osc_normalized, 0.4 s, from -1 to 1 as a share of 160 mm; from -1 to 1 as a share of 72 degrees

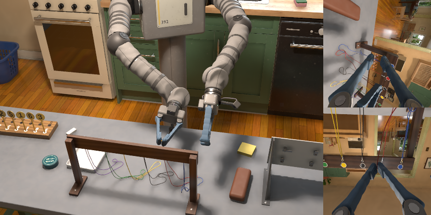R 847 -209 1021, 90 -43 -5, 41 89 -20, 1. L 872 -57 1012, 79 -37 -50, 45 -21 87, 20. Camera 1907 -356 1965, -79 12 -60, 18 98 -5

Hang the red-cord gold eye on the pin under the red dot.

[0.065, -0.032, 0.002, -0.013, 0.001, 0.000, 1.00, 0.000, 0.001, -0.003, 0.000, 0.000, 0.000, 0.68]
